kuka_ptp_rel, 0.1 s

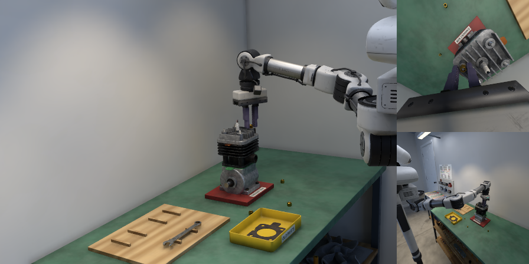R joints 65 101 -82 65 -83 102 -147, 776 -329 249, 0 0 -100, 53 85 0, 20. Torso joints 662. Base. Camera -61 1241 680, 54 -80 -25, -84 -55 -6

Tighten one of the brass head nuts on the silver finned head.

PTP_REL {A1 0.04, A2 -0.02, A3 0.03, A4 -0.01, A5 0.03, A6 -0.02, A7 -0.21}
GRIP(0.0)
